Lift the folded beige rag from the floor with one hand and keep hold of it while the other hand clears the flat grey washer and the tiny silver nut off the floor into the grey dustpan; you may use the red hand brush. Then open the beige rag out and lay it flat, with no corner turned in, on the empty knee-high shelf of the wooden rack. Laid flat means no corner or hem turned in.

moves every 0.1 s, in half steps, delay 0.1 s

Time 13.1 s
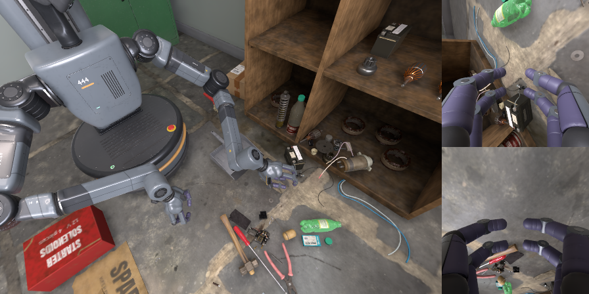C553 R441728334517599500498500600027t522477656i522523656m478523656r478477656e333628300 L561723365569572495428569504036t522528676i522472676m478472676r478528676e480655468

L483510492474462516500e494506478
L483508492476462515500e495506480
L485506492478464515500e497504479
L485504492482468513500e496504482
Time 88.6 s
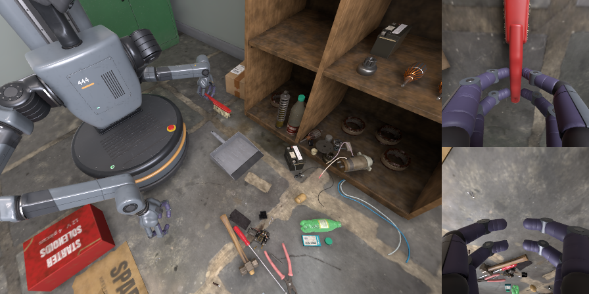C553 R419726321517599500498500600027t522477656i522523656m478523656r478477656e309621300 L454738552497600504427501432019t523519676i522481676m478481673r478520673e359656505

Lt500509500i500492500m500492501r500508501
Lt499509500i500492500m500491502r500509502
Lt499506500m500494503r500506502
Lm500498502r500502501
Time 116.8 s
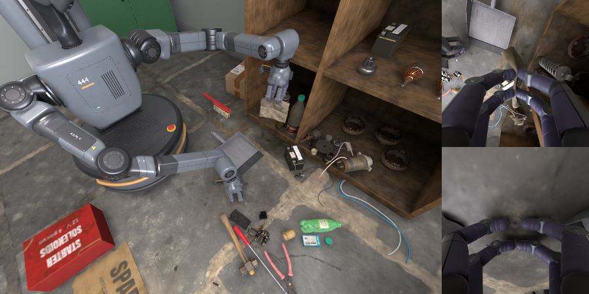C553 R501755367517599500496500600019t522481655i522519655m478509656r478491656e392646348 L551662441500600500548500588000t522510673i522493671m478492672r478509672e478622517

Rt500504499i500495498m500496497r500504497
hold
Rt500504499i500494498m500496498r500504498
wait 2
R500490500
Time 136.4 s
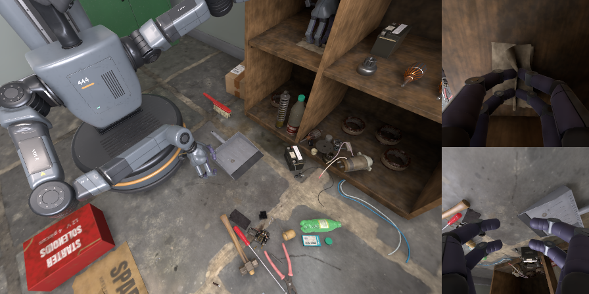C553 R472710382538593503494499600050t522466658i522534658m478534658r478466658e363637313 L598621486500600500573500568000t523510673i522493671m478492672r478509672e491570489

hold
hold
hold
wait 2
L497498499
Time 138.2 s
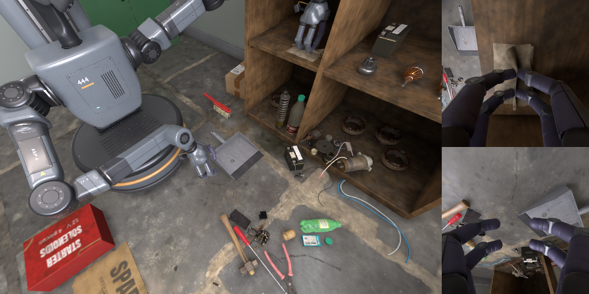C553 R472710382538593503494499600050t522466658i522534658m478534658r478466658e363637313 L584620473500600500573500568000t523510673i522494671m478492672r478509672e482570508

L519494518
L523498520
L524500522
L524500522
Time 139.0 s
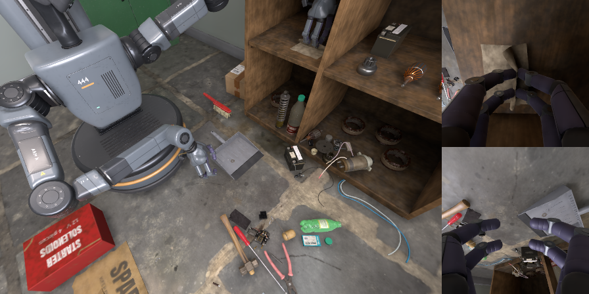C553 R472710382538593503494499600050t522466658i522534658m478534658r478466658e363637313 L594619482500600500573500568000t523510673i522494671m478492672r478509672e487567497

L524506522
L522506519
L512504512
L504500503
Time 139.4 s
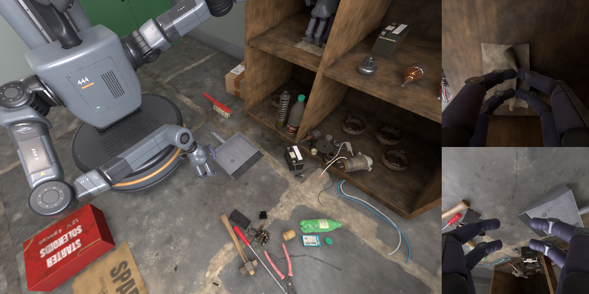C553 R472710382538593503494499600050t522466658i522534658m478534658r478466658e363637313 L599621487500600500573500568000t523510673i522494671m478492672r478509672e491569488

hold
hold
hold
L492502493
L484506485498500501500
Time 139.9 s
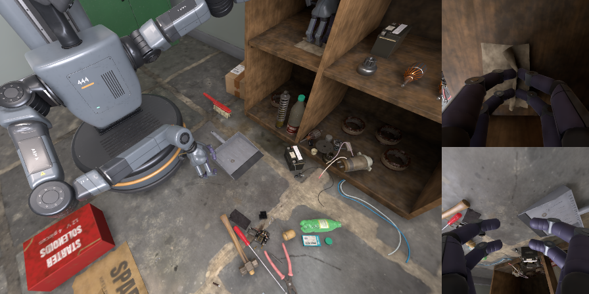C553 R472710382538593503494499600050t522466658i522534658m478534658r478466658e363637313 L599621487500600501573500568000t523510673i522494671m478492672r478509672e491569487

L476504476
L469500470
L462500467
L462502467e478500543
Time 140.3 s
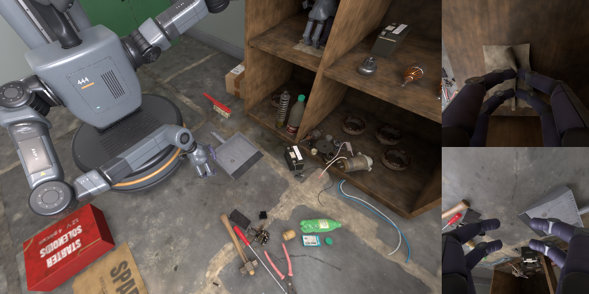C553 R472710382538593503494499600050t522466658i522534658m478534658r478466658e363637313 L594621482500600500573500568000t523510673i522494671m478492672r478509672e487568497

L464500466
L464500466
L465502468
L466500470
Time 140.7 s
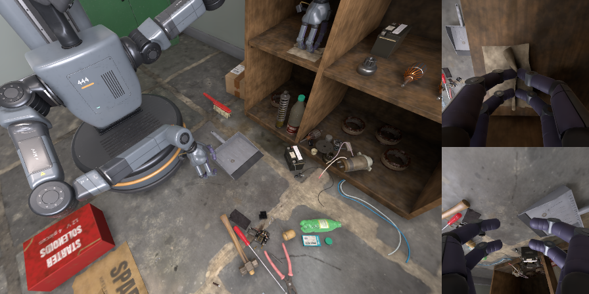C553 R472710382538593503494499600050t522466658i522534658m478534658r478466658e363637313 L586621474500600500573500568000t523510673i522494671m478492672r478509672e483569506

L467502471
L471500476
L484500485
L496500495
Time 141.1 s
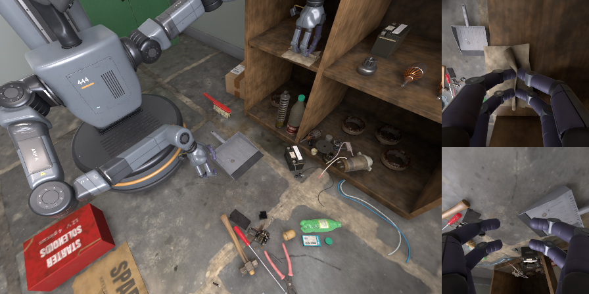C553 R472710382538593503494499600050t522466658i522534658m478534658r478466658e363637313 L579621468500600500573500568000t523510673i522494671m478492672r478509672e480573512

hold
hold
hold
L489500490
L478500481
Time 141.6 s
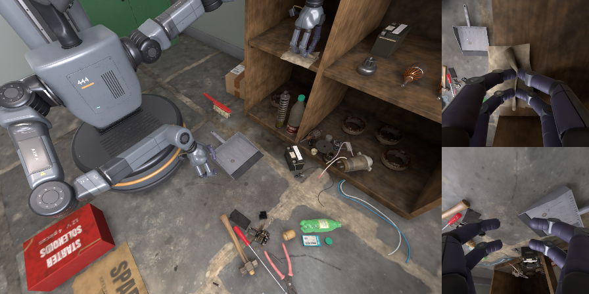C553 R472710382538593503494499600050t522466658i522534658m478534658r478466658e363637313 L578621467500600500573500568000t523510673i522494671m478492672r478509672e480573512

L475498479
L477496480
L484486485
L489478492
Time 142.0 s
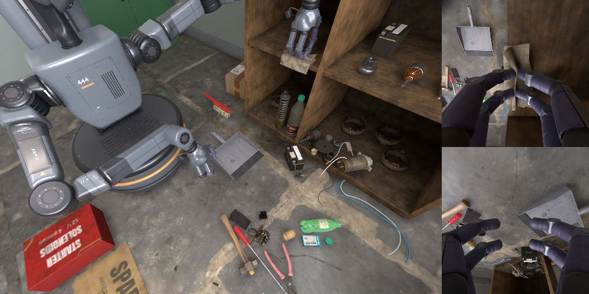C553 R472710382538593503494499600050t522466658i522534658m478534658r478466658e363637313 L573621463500600500573500568000t523510673i522494671m478492672r478509672e479575514

L493476494
L496478495
L496488497
hold
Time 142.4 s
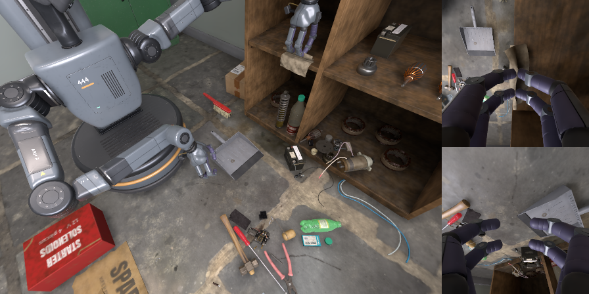C553 R472710382538593503494499600050t522466658i522534658m478534658r478466658e363637313 L571616461500600500573500568000t523510673i522494671m478492672r478509672e479573514

L500500500
hold
hold
hold
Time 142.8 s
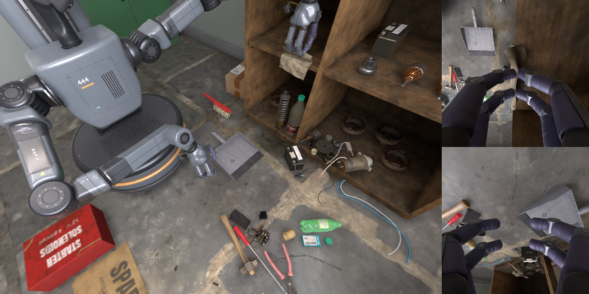C553 R472710382538593503494499600050t522466658i522534658m478534658r478466658e363637313 L571616461500600500573500568000t523510673i522494671m478492672r478509672e479573514

hold
hold
hold
hold
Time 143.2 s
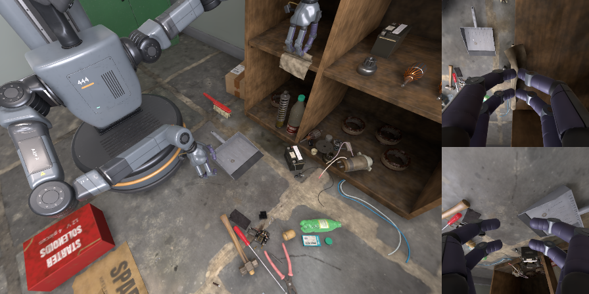C553 R472710382538593503494499600050t522466658i522534658m478534658r478466658e363637313 L571616461500600500573500568000t523510673i522494671m478492672r478509672e479573514

hold
hold
hold
L496508497
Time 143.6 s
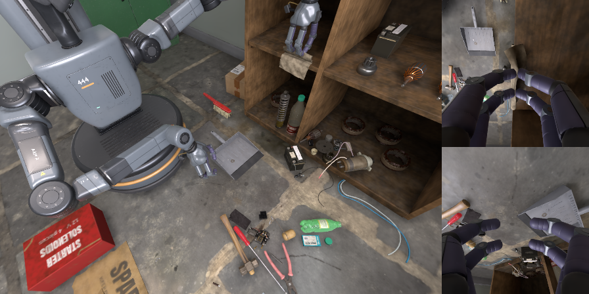C553 R472710382538593503494499600050t522466658i522534658m478534658r478466658e363637313 L571616461500600500573500568000t523510673i522494671m478492672r478509672e479573514

L492518493
L491522491
L495520494
L508514507
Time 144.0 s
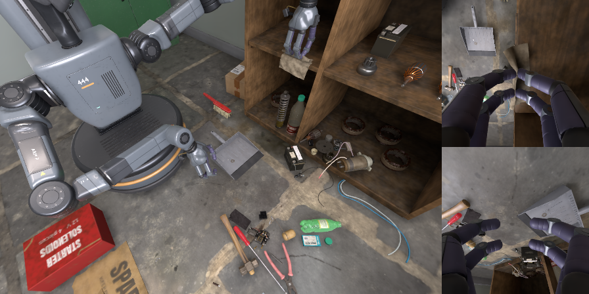C553 R472710382538593503494499600050t522466658i522534658m478534658r478466658e363637313 L570619460500600500573500568000t523510673i522494671m478492672r478509672e479575515

L523508520
L531502528
L532498531
L532500531
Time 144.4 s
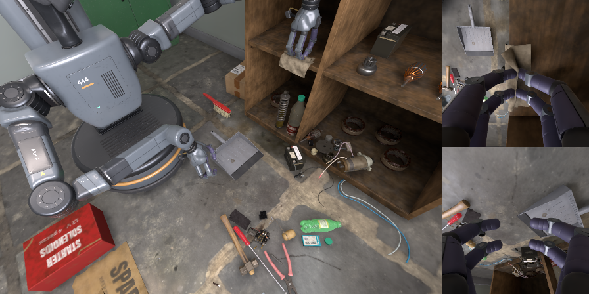C553 R472710382538593503494499600050t522466658i522534658m478534658r478466658e363637313 L574621464500600500573500568000t523510673i522494671m478492672r478509672e480575514

L533500529
L534500530
L532498531
L532498531
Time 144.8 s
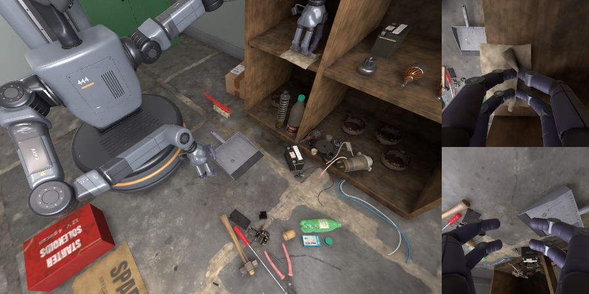C553 R472710382538593503494499600050t522466658i522534658m478534658r478466658e363637313 L582621471499600500573501568000t523510673i522494671m478492672r478509672e482571509

L534498530
L534500530
L534500530
L533500533
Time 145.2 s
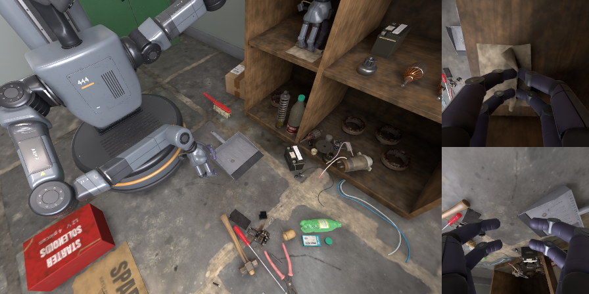C553 R472710382538593503494499600050t522466658i522534658m478534658r478466658e363637313 L589621478499600500573501568000t523510673i522494671m478492672r478509672e485569502

L532498531
L531498528
L528498522
L518500514
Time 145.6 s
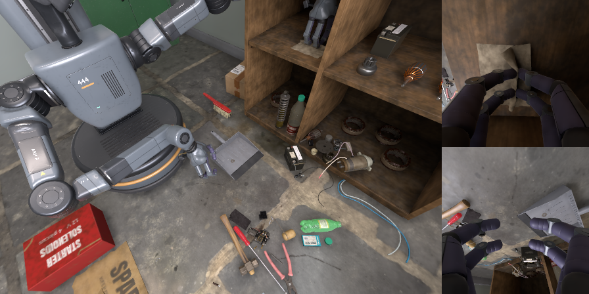C553 R472710382538593503494499600050t522466658i522534658m478534658r478466658e363637313 L596621485499600500573501568000t523510673i522494671m478492672r478509672e489569492

hold
hold
hold
Li500533480m500536477r500464478
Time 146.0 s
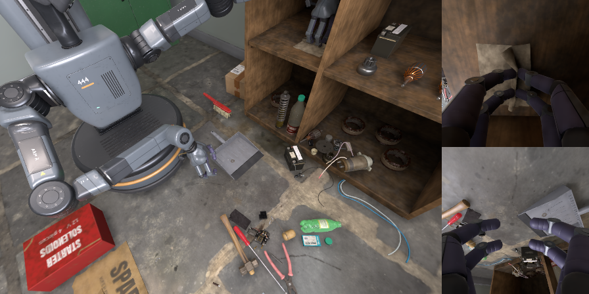C553 R472710382538593503494499600050t522466658i522534658m478534658r478466658e363637313 L598621486500600500573500568000t523510673i522494671m478492672r478509672e491569488

L501500502500498500500t499487492i500518490m500521488r500478488
Lt499513501i500487503m500490501r500509501
L501500502t500532503i500465506m500467504r500532504
L501498502t500534503i500458506m500461504r500538504
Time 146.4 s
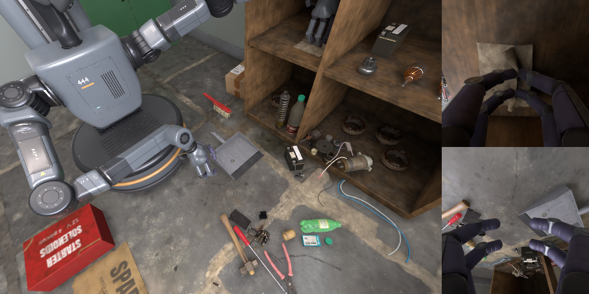C553 R472710382538593503494499600050t522466658i522534658m478534658r478466658e363637313 L599621487500600500573500569005t522516673i522491671m478489672r478511672e491570488

L503498501t500524502i500469503m500469503r500530503
L504502503t500510500i500484500m500486500r500516500
L504502503t500501500i500492500m500497500r500508500
Li500495500r500506500
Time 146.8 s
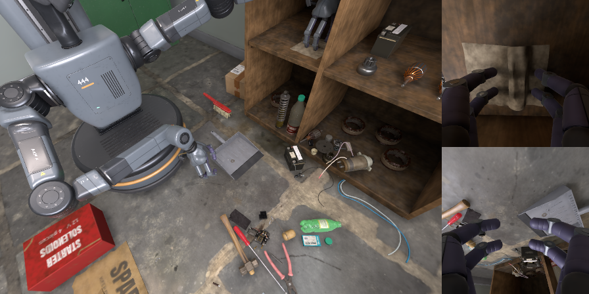C553 R472710382538593503494499600050t522466658i522534658m478534658r478466658e363637313 L599621487500600500573500569073t522546676i522454676m478455676r478545676e492570486

L501502502i500499500m500502500r500501500
L502502504t500495499i500509499m500508499r500491499
Lt500490499i500517498m500515498r500482498
L503504501t500488498i500521497m500518497r500479497
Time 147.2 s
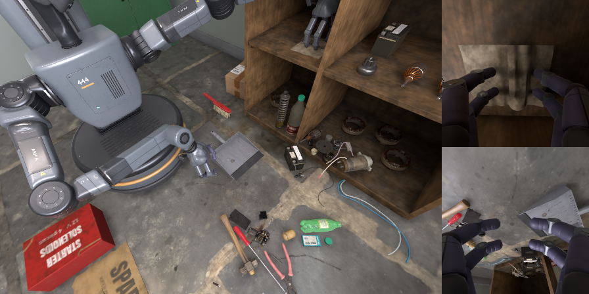C553 R472710382538593503494499600050t522466658i522534658m478534658r478466658e363637313 L600621488500600500573500569068t522543676i522456676m478458676r478544675e492570485

L504502503t500491499i500513498m500512498r500487498
L503502501t500494500i500507500m500506500r500494500
L501502502
L501502502i500500502m500500502r500500502
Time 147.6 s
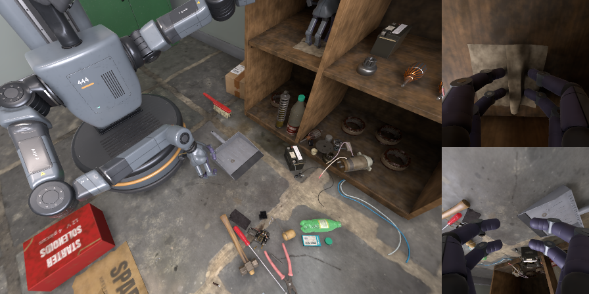C553 R472710382538593503494499600050t522466658i522534658m478534658r478466658e363637313 L600621488500600500573500569041t522532674i522472674m478472674r478528674e493571483

L503504501
L503504501t500499501i500499501m500499501r500501501
L504504503
L504504503
